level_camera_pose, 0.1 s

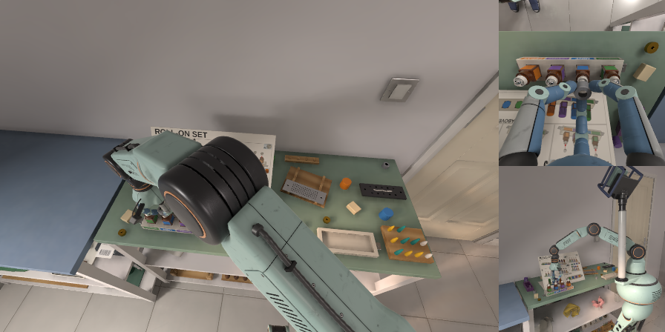R -283 645 331, 1 100 0, -81 1 59, 22, tips 0 -18 146, 17 11 146, -17 9 146. Base. Camera 1562, 0 78 62, 100 0 0
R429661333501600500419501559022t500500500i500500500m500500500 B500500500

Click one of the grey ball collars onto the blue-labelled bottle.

R429664333501600500419501559007t500505498i493497497m508495496
